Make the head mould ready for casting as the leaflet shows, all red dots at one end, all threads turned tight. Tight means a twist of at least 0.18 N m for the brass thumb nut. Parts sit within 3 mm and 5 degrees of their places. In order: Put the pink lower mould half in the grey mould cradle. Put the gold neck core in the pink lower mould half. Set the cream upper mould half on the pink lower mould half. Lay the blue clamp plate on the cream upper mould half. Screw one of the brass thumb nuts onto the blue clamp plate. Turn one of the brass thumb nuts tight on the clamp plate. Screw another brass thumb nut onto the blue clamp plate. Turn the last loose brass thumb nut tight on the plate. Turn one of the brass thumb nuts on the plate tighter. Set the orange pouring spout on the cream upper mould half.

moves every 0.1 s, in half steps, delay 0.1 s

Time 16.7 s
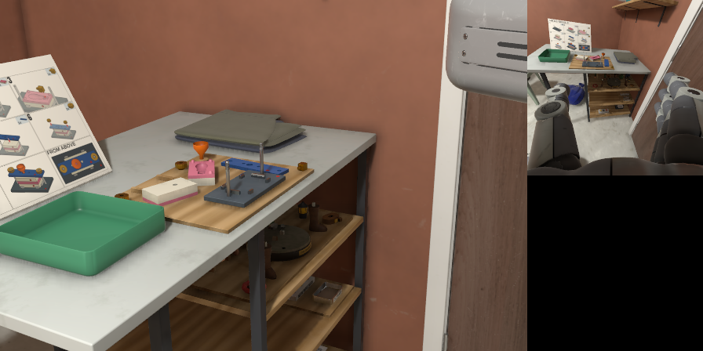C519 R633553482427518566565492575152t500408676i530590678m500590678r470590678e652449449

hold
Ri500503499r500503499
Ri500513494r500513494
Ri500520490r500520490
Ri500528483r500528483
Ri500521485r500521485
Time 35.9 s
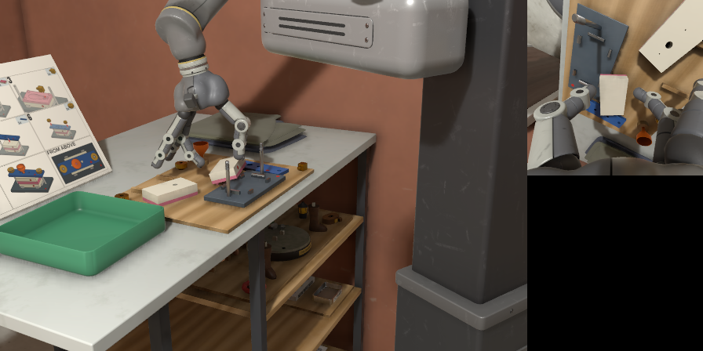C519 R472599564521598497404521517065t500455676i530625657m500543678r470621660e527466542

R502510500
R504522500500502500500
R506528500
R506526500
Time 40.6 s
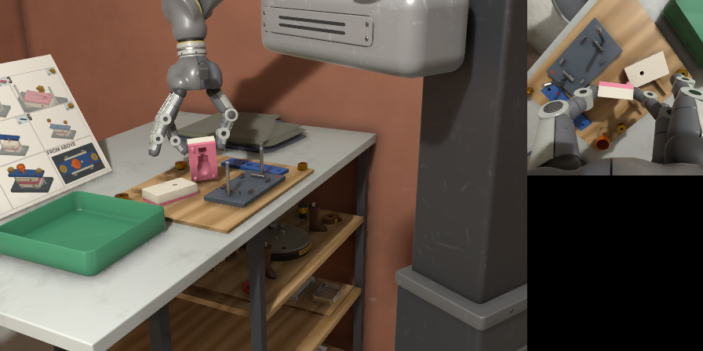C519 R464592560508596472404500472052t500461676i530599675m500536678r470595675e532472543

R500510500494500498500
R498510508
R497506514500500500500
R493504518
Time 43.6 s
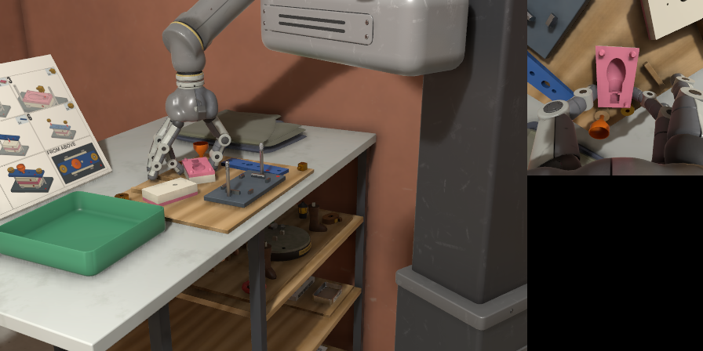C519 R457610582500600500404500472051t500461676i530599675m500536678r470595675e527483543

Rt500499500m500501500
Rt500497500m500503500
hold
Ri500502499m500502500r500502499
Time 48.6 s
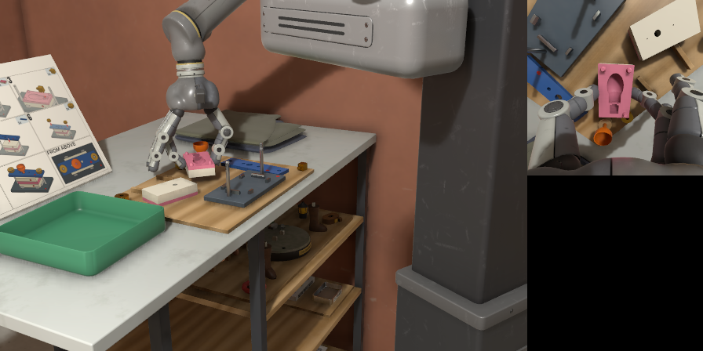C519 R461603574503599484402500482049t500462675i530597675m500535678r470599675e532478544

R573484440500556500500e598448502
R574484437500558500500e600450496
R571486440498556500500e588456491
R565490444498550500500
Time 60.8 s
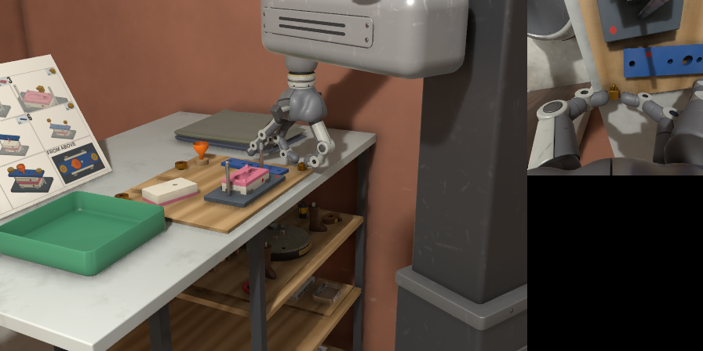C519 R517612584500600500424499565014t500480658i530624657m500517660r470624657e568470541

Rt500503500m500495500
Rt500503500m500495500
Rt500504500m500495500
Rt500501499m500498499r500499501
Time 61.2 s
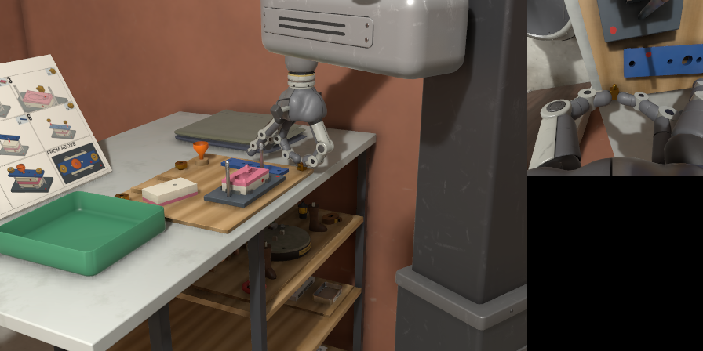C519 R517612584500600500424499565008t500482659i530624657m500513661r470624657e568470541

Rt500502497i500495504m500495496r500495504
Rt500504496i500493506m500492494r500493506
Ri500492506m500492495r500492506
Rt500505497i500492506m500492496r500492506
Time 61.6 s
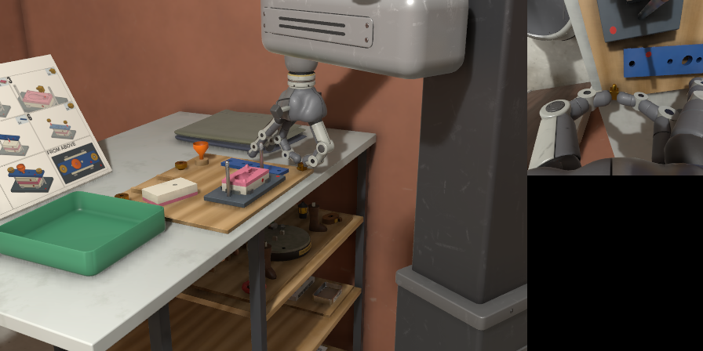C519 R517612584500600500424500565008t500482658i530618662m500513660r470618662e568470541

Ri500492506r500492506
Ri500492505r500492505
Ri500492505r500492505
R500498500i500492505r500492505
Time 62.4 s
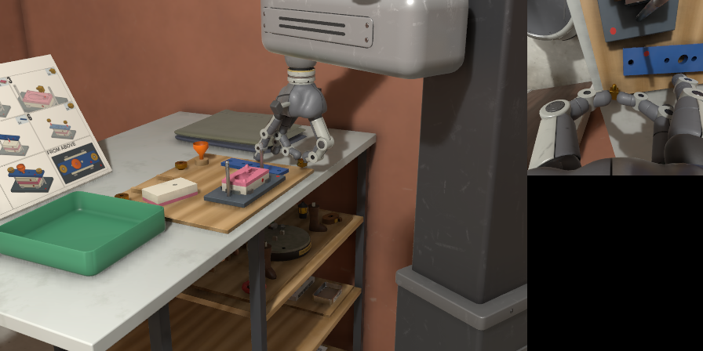C519 R516607584500600500424499565008t500482658i530599675m500513660r470599675e569466540

R498428498500498500500e515448485
R494424494i500498501r500499501
R481430481498496504500
R462442466496492506500
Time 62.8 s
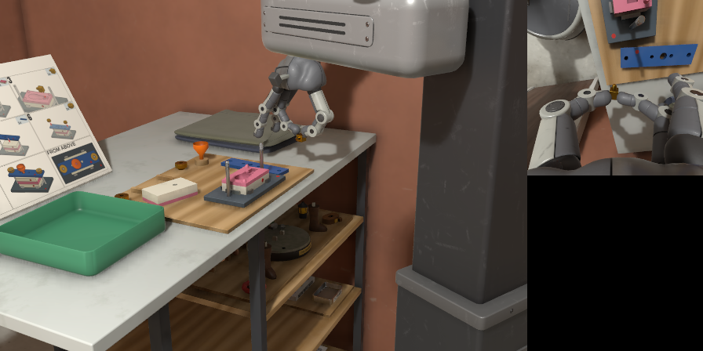C519 R514591582498600501423498564008t500482658i530595676m500513660r470595676e572454537

R443464447496486508500e502476492
R428484436497484512500
R422498431495484514500
R424506432495484512500
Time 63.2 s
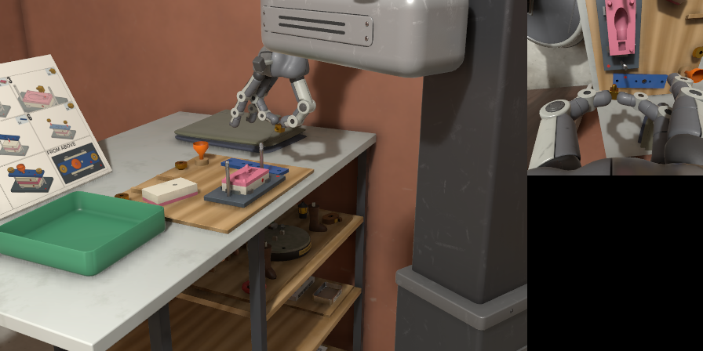C519 R500586569490599497417493555008t500482658i530595676m500513660r470595677e570451536

R439526444497486510500e485526513
R457546458498490508500e489538515
R479554477e487542515
R494552492
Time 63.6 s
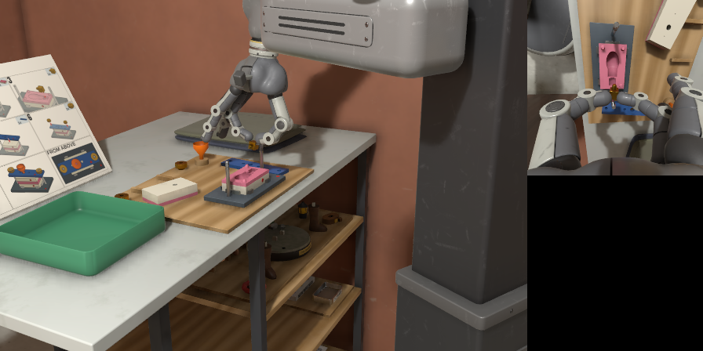C519 R490595560485599495413489548008t500482658i530595676m500513660r470595677e566457539

R500538500
R500524500
R500510502
hold
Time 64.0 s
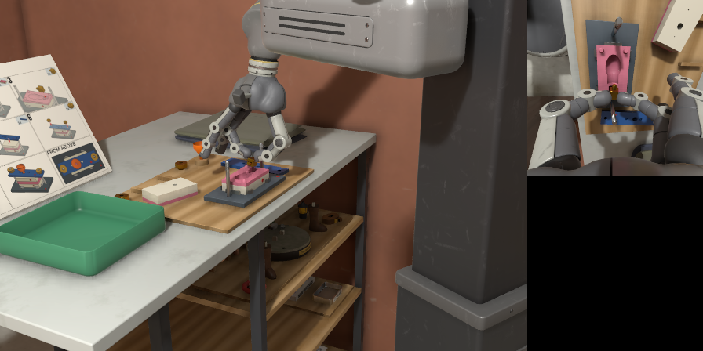C519 R490601560485599495413489548008t500482658i530595676m500513660r470595677e565462540

hold
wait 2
R500504500
R500508500
R502510500
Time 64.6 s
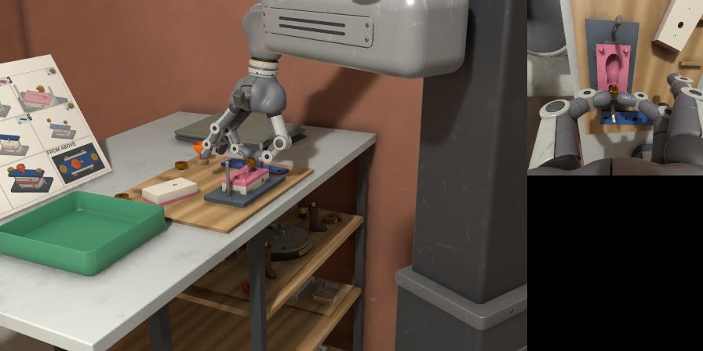C519 R490601560485599495413489548008t500482658i530595676m500513660r470595677e565462540

R502508500
R504504502
R504500502
R504500502500500498500
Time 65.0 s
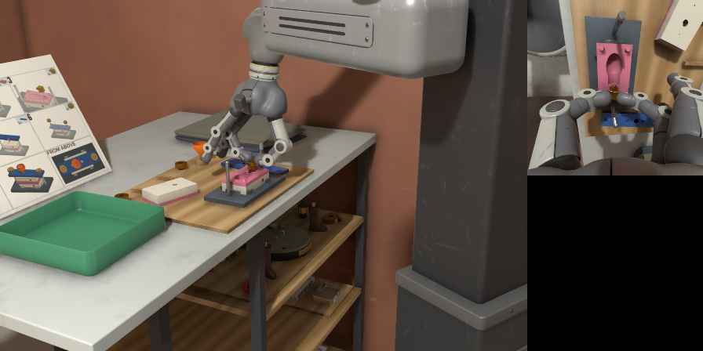C519 R490603560485599495413489548008t500482658i530595676m500513660r470595677e565463540

R504502502500498496500
R500504500502498494500
R498504500504500492500
R496506498504500492500
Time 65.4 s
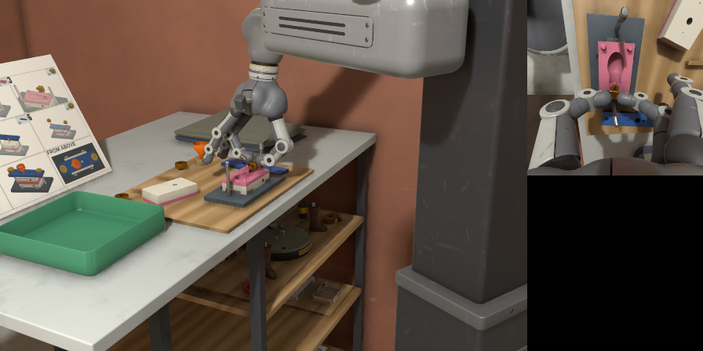C519 R491603560488599496412492548008t500482658i530595676m500513660r470595677e561462541

R496506498502500492500
R496506498504500492500
R496504498506500492500
hold
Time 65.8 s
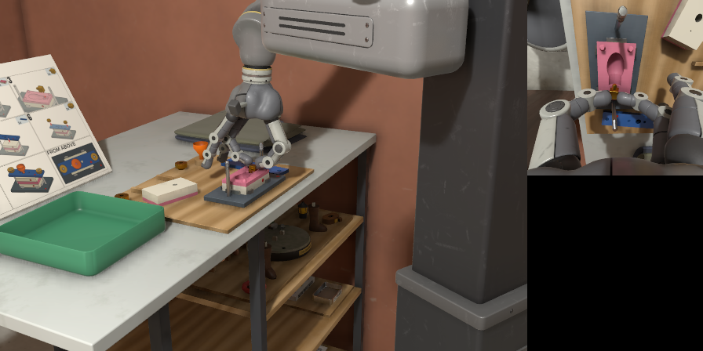C519 R490605560494600498412496548008t500482658i530595676m500513660r470595677e555461542

R500502500
hold
hold
R500502500
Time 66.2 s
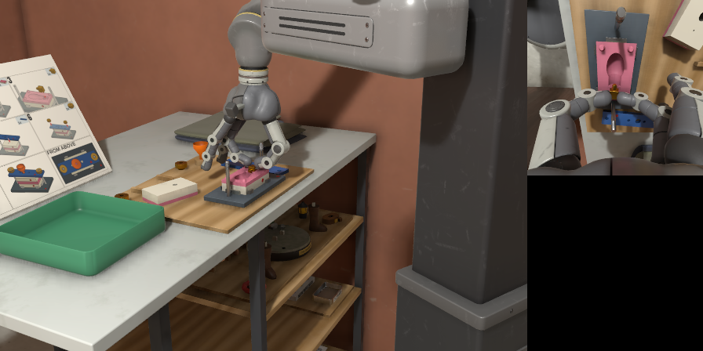C519 R490605560496600499412497548008t500482658i530595676m500513660r470595677e554460542

hold
hold
Rt500503499m500496498
Rt500500501m500499500
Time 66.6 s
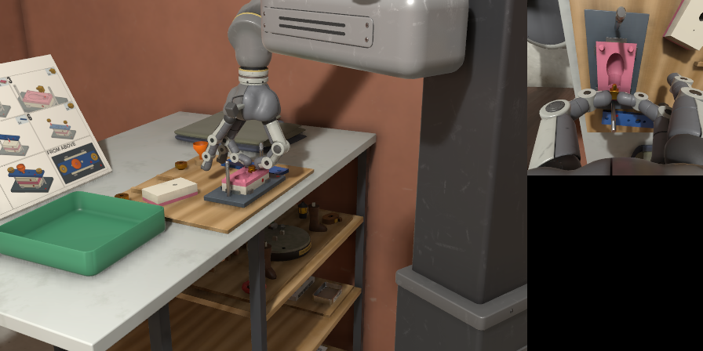C519 R490605560496600499412497548008t500482658i530595676m500513660r470595677e554460542

Rt500498500m500502500
R500500500t500497500m500503500
Rt500496500m500504500
Rt500499500i500513493m500504500r500514493
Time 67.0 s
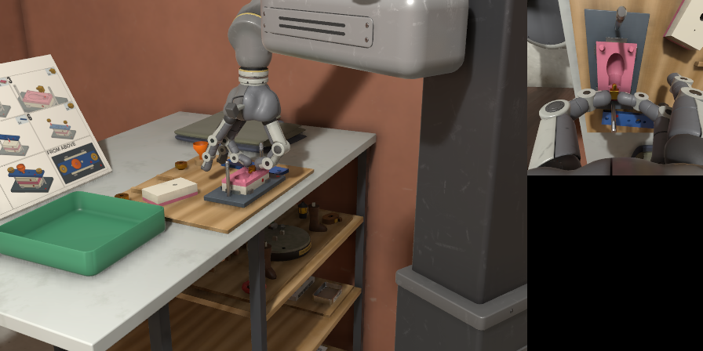C519 R490605560496600499412497548011t500480658i530595676m500515660r470595677e554461542

Ri500517491m500502500r500517491
Ri500517490r500517490
R500494500t500499500i500516489m500501500r500513491
R500488500t500499500i500513490r500511491
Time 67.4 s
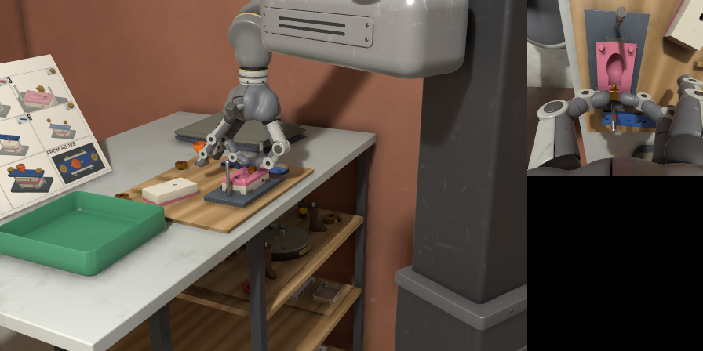C519 R490605560496600499412497548015t500480658i530612667m500517660r470612667e554460542

R498472498500502500500i500509492m500502500r500510492
R494450498498504500500t500499500i500505496r500507494e515472491
R484446495496504502500t500496500i500504496m500504500
R469462490492506504500r500501499
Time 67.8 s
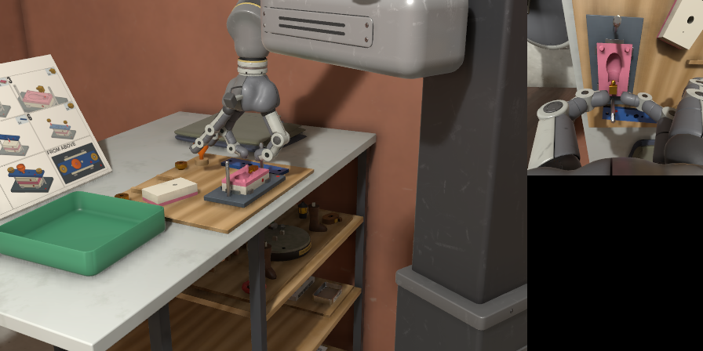C519 R489597560495600498413497549017t500479658i530621661m500519660r470624658e556455540

R457478487490510507500t500494500m500505500r500502498
R451490485492510506500t500496500i500505496
R453496487492510506500t500494500i500503497m500506500
R455498485492510506500i500503497
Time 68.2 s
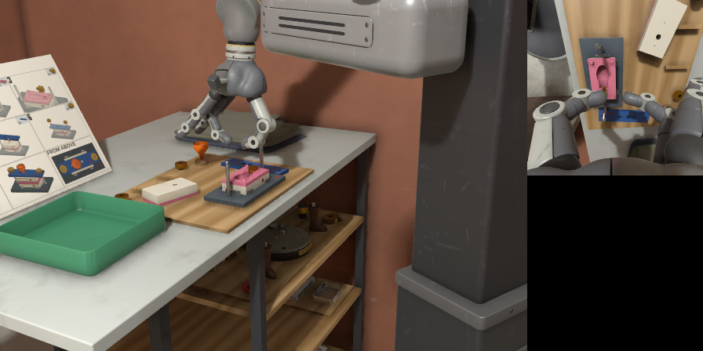C519 R479592556491599493417496555028t500473658i530623658m500524660r470623659e554456541

R453500485492510506500t500494501i500501499m500506500
R453500487492508506500t500496500e492524506
R453500487492508508500t500494501m500505500e496526506
R455500485492510508500t500495500e492524506
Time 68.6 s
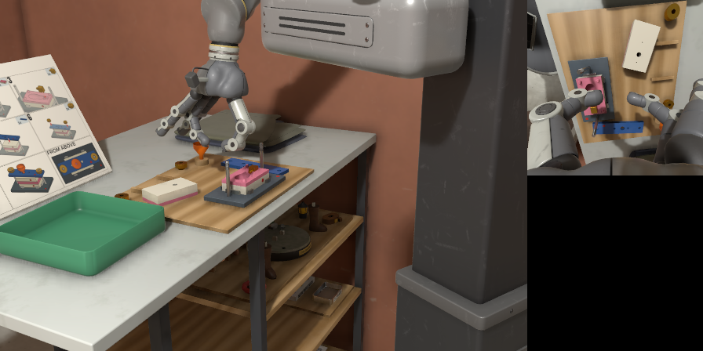C519 R469592553486598488421496561039t500468658i530625657m500530660r470623659e552461542

R455500485492510506500t500495502m500505503e488520505
R455502485492510506500t500496502m500504503e488522505
R453502485492510506500t500495506m500506507e488524505
R455502487492508506500t500495506
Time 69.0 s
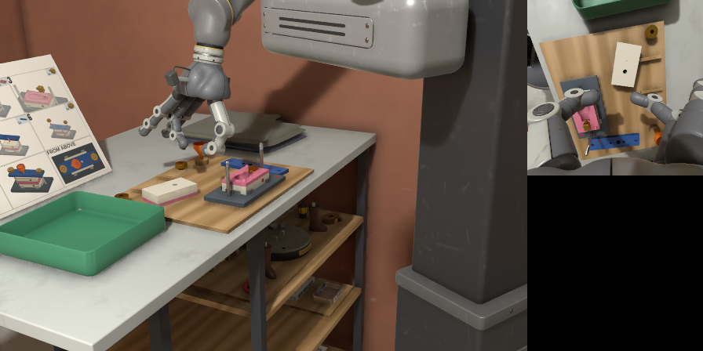C519 R459592550480597484426496567050t500463660i530625657m500536663r470623659e549466543

R455510485492508506500t500495507m500505507
R455518487492510508500t500497506
R467532488494508506500t500498504m500502503
R486542497t500500501
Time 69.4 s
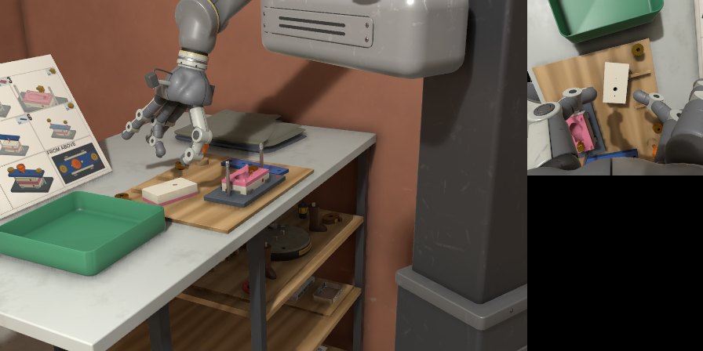C519 R449596547474594480431497572062t500456669i530625657m500542671r470623659e545473544

R496542498
R498530500t500501499
R500516500t500499500
R502506500
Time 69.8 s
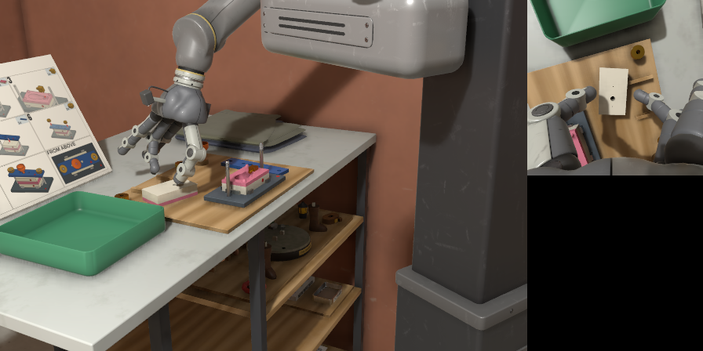C519 R448603546473594479432497573063t500456669i530625657m500542672r470623659e543478544

hold
hold
hold
hold
R500514500
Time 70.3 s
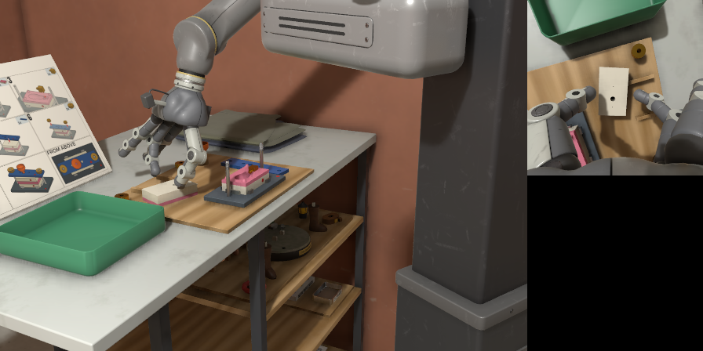C519 R448604546473594479432496573064t500456669i530625657m500542672r470623659e543478544

R500526500
R500530500e498528502
R500526500t500502498m500496494r500502498
R500518498t500505493m500496495
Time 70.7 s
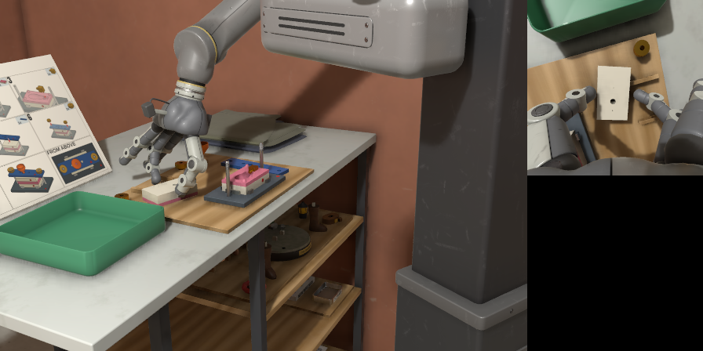C519 R448610546473594479432497573062t500456669i530625657m500541670r470623659e542483544

R500510500t500506498i500497502m500493499r500501499
R500506500t500500499i500499500m500498496r500503498
R500504500t500504502i500498501m500492498r500502498
R500504500t500512498i500496503m500482493r500498502
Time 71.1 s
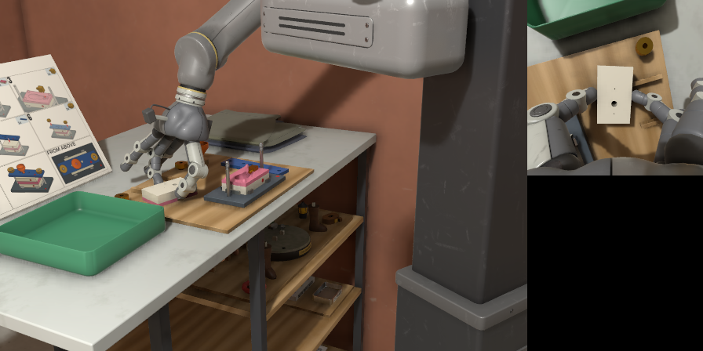C519 R448611546473594479432496573053t500459666i530623658m500536666r470623658e541484544

Rt500520495i500495504m500473490r500492506
Rt500520494i500493505m500473490
Rt500520491i500492506m500473487r500492506
Ri500492505r500492505
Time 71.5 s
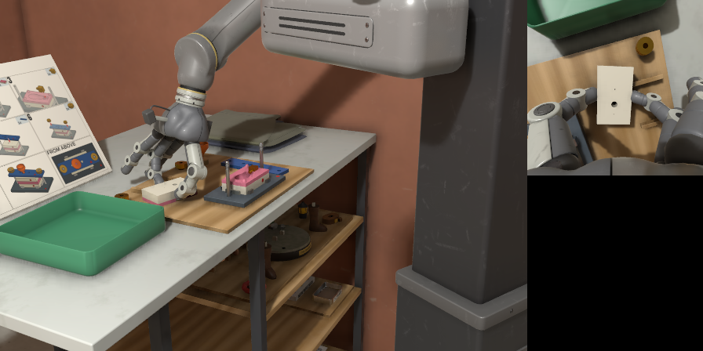C519 R448612546473594479432496573049t500462666i530616663m500534665r470615665e541484544

Rt500519492i500493505m500473488r500492505
Ri500493504r500492505
R500496500i500494504m500474489r500492505
R500488500i500494504r500492505
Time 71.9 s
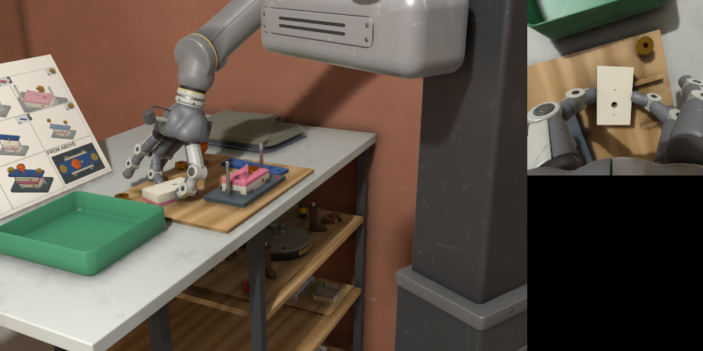C519 R448611546473594480432496573049t500461665i530607669m500534665r470607670e541484544

R500478498i500495503r500492505
R500458498500504500500i500495503r500492504
R500438500500508500500i500494503
R502424500500510498500e518444497
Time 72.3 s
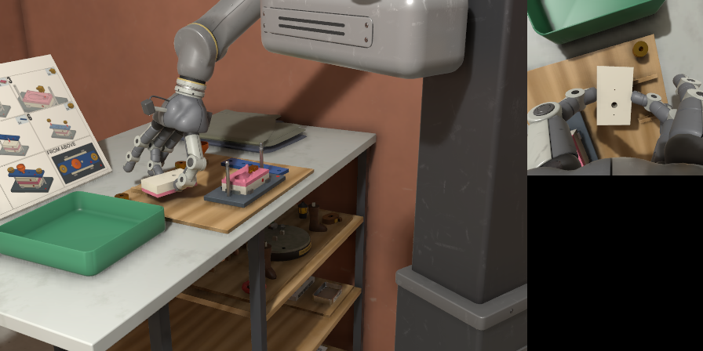C519 R448603546472594481434496575049t500461665i530601673m500534665r470597675e543476544

R504422500500516496500i500495503r500498501
R510436501503534488500
R514454501505550478500i500496502m500474490
R518476499506560470500e416404471
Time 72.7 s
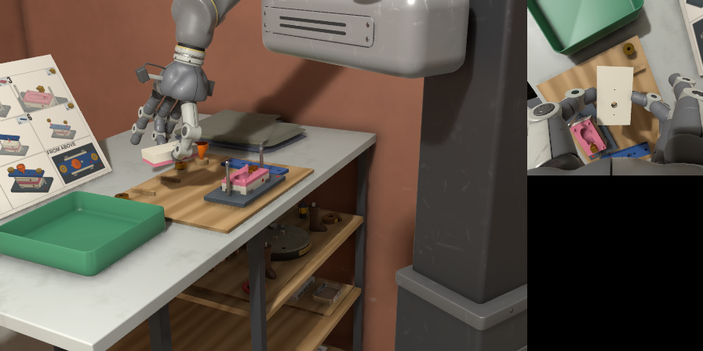C519 R450589546477597489454499589049t500461665i530596675m500534665r470595676e541459542

R522492503506566466500e400416464
R526496504504574468500e416448469
R530498506502578474500e442468475
R535500508501580484500e469478484
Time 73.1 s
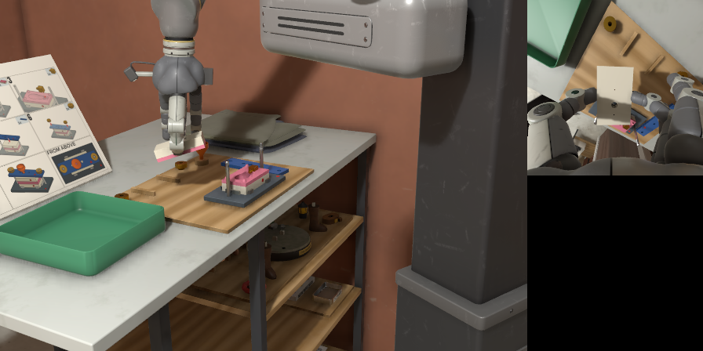C519 R456588547497600499508501600049t500461665i530594676m500534665r470595676e524446535

R532500506502582492500e491482490
R534498504500584498500
R534498506500582500500
R534500506500582500500
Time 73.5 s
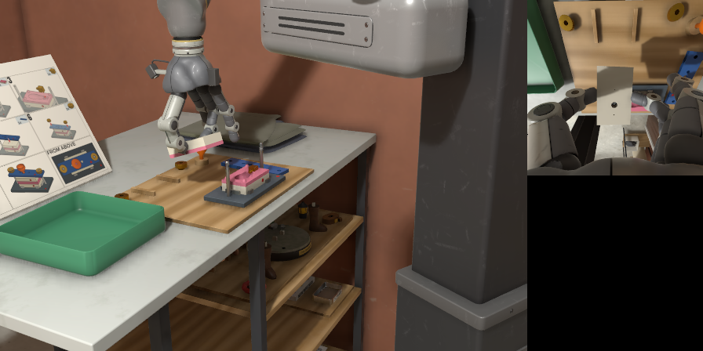C519 R464588549500600500566500576049t500461665i530594676m500534665r470595676e524442533

R532500506500582500500e506482494
R534498506500584500500e508484494
R534498506500584500500e504482492
R534498506500582498500t500520492m500475491e499482490
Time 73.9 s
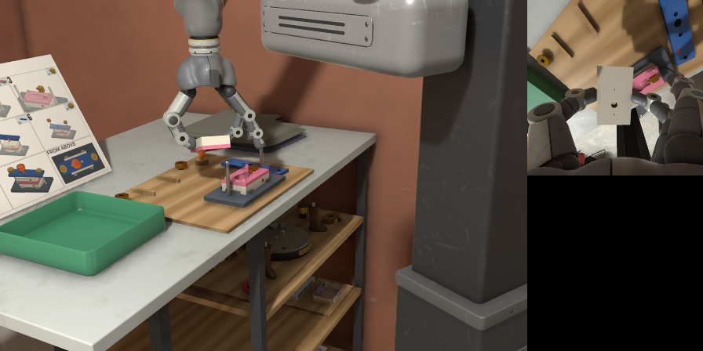C519 R471588550500600500598500521049t500461665i530594676m500534665r470595676e525438532

R532500504500580498500e489480487
R528500504504564498500e469472476
R524500503508544498500e446470465
R520498501510534495500e421468453
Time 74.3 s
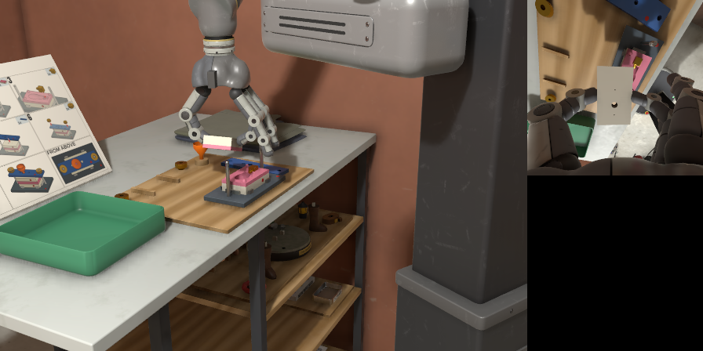C519 R478589551501600502596500473050t500462665i530594676m500534665r470595676e518433527

R520498501510532493500e411474445
R520500501512526493500e410482443
R518502503514514491500e406492437
R516504501517504489500e402502432
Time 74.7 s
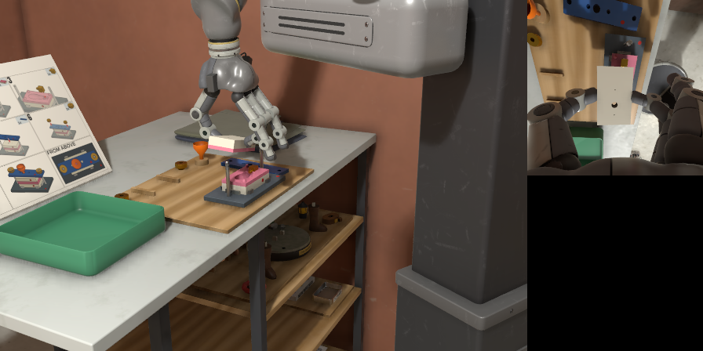C519 R482589552507599510589499455050t500462665i530594676m500534665r470595676e499429515

R516506501519502487500e402510428
R516506499519502487500e403520426
R516506499519500487500e409526423
R514512501517500489500e420536433
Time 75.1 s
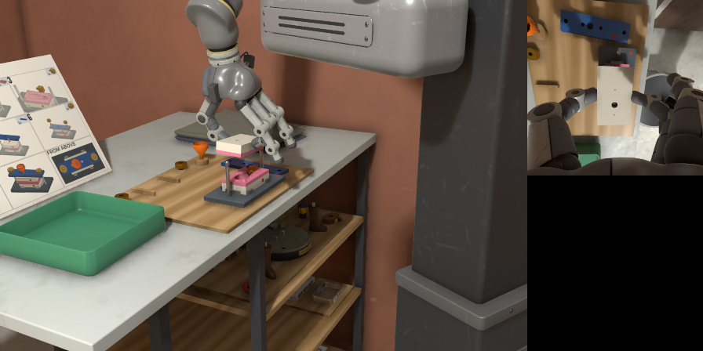C519 R486590553515596524588498453050t500462665i530594676m500534665r470595676e480432499

R510532499512500491500e440548462
R506544500e457552485
R504538500
R502520500
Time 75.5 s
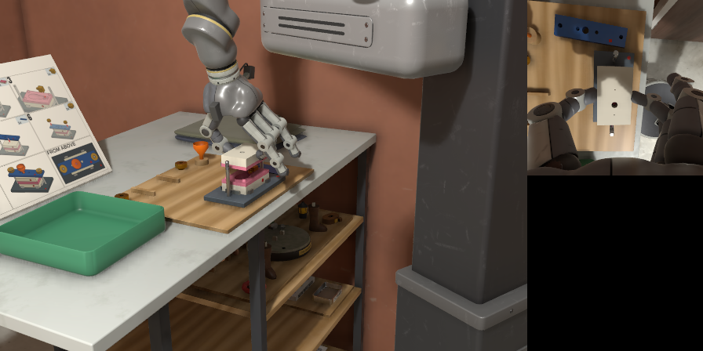C519 R487598553519594528588497453050t500462665i530594676m500534665r470595676e470442495

R500508496
hold
hold
R500498500
hold
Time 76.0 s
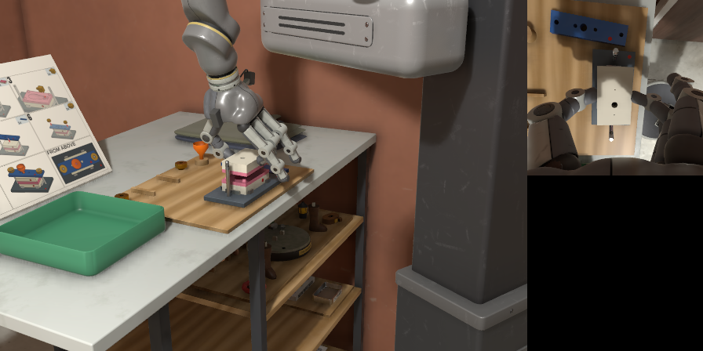C519 R487599553519594528588497453050t500462665i530594676m500534665r470595676e470443495

hold
R498504500498504498500
R496510502498506496500
R498508500t500520491m500475492
R500504498
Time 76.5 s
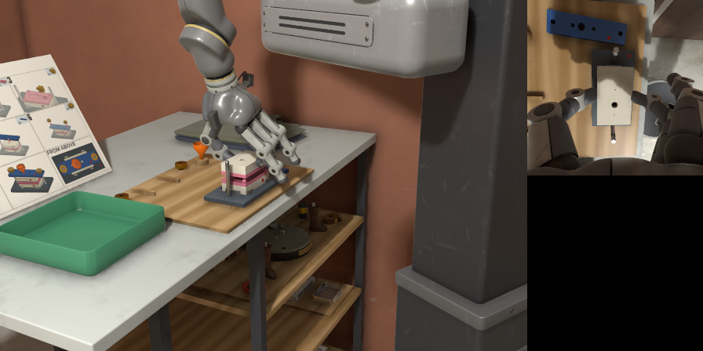C519 R487600553521594527587495451050t500462665i530594676m500535665r470595676e469445495

R502502496
R502504498
R500502498e494506494
R498500500e494504492
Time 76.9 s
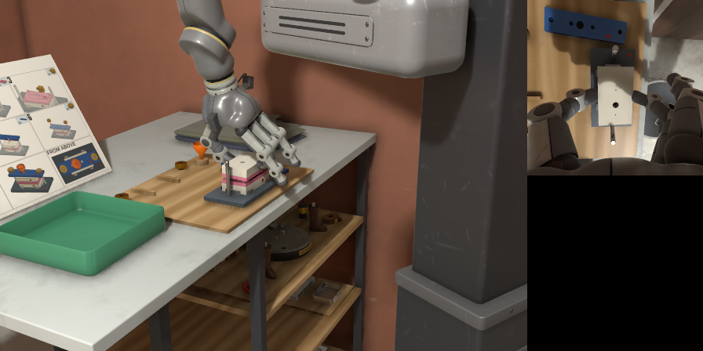C519 R487601552521594527587495451050t500463664i530594676m500536666r470595676e468445494

R496500500m500473490
R496500502
R496500502
R498500502
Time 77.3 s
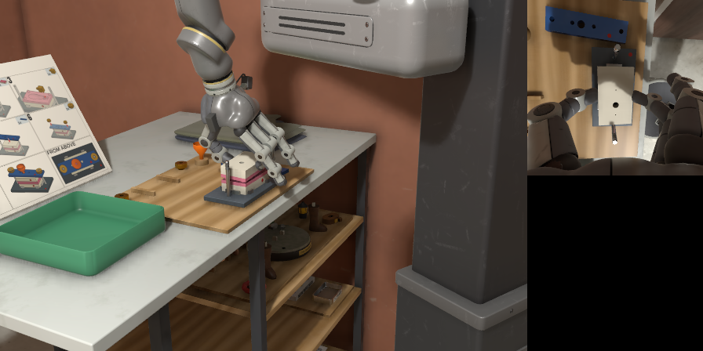C519 R486601553521594527587495451050t500463664i530594676m500536666r470595676e467446494

R502500504
R504500506e498506500
R506500504
R506498500
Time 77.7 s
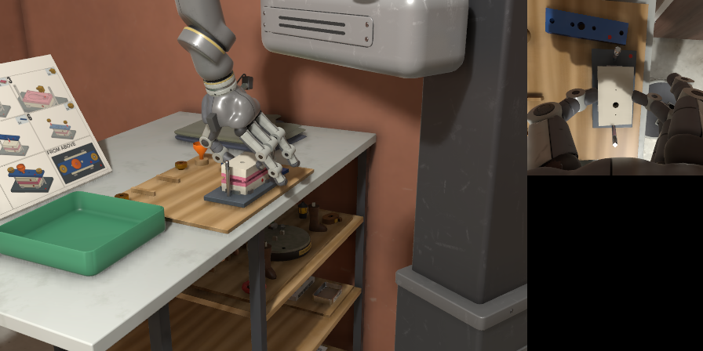C519 R487601554521594527587495451050t500463664i530594676m500536666r470595676e467447494

R506498498
hold
R500502500
R498506498
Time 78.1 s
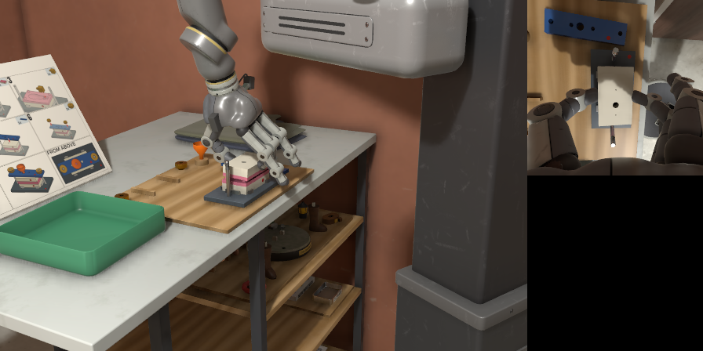C519 R487601553521594527587495451050t500463664i530594676m500536666r470595676e467447494

R496508498
R498508500
R500506500
hold
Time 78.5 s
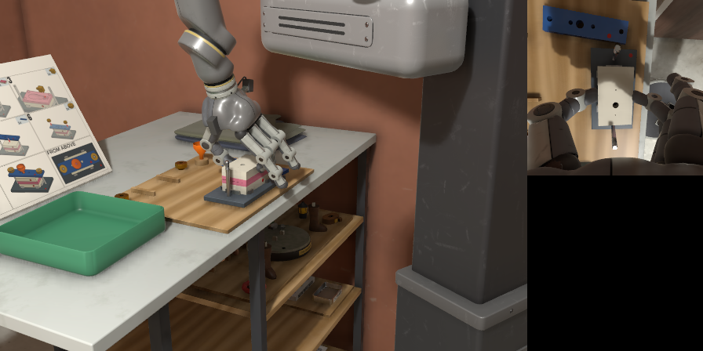C519 R487603553521594527587495451049t500463664i530594676m500536666r470595676e466448494

hold
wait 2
R500502500t500510497m500486496
R500500500t500500501m500499500
R500498500t500500501m500501503
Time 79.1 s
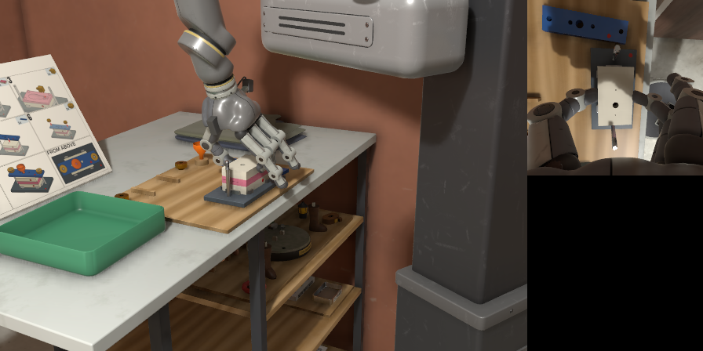C519 R487603553521594527587494451051t500462664i530594676m500536666r470595676e466448494

R500494500t500498504m500502505
R500480500500498500500t500500503m500501505
R500464500498496500500t500498504i500502499r500502499
R502446504494494504500t500500502m500499501
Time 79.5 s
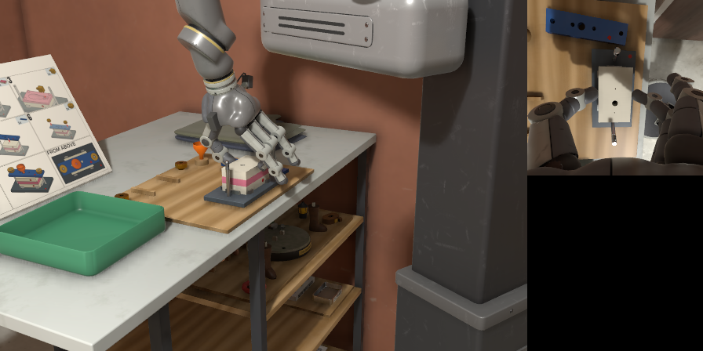C519 R487598553521594527588494452056t500459669i530595676m500539671r470595676e468444493

R503438512488494509500t500500498i500511495m500499497r500511494e562428530
R505456520481494513500t500500497i500516492m500500497r500517490e582442559
R506480526475496518500i500521488m500502498r500516490e593466581
R504492532473496518500t500499498i500517488r500515489e595482585
